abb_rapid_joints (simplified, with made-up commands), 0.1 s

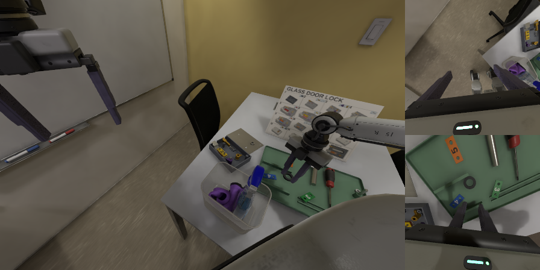R joints 70 99 -92 110 -88 71 98, 281 -484 83, -7 10 -99, -100 -4 7, 36. L joints 128 25 -105 83 -57 97 -125, 465 121 407, 0 0 -100, 0 -100 0, 128. Torso joints 371. Base. Head -23 43. Camera 146 -32 595, 67 -29 -68, -39 -92 0
T_ROB_R: MoveAbsJ [70.0,98.7,-92.4,110.1,-88.0,71.1,97.5], v10, fine, tool0;
T_ROB_R: g_MoveTo 35.9;
T_ROB_L: MoveAbsJ [127.8,25.1,-104.7,82.5,-56.7,97.0,-124.8], v10, fine, tool0;
T_ROB_L: g_MoveTo 128.0;
Set_torso [370.5];
Set_base [0.0,0.0,0.0];
Set_head [-23.0,43.0];

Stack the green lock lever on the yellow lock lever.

T_ROB_R: MoveAbsJ [67.8,106.1,-94.2,109.6,-84.5,68.6,89.6], v400, fine, tool0;
T_ROB_L: MoveAbsJ [127.8,25.0,-104.7,82.5,-56.8,97.0,-124.8], v10, fine, tool0;
